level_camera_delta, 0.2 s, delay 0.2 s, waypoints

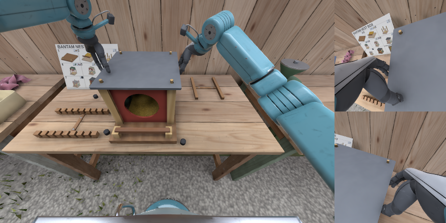R 59 260 509, -45 89 -2, 13 8 99, 61, tips 9 11 124, 21 86 125, 6 87 125. L -270 246 470, 23 94 -25, 63 -34 -70, 67, tips 15 -6 124, 24 -88 126, 7 -88 125. Base. Head 0 48. Camera 532, 0 74 67, 100 0 0

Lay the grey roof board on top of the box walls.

R505502498501499501504t506497501i502500500m500500500 L494503500500502499494t500500500i502512499m500500500 B500500500
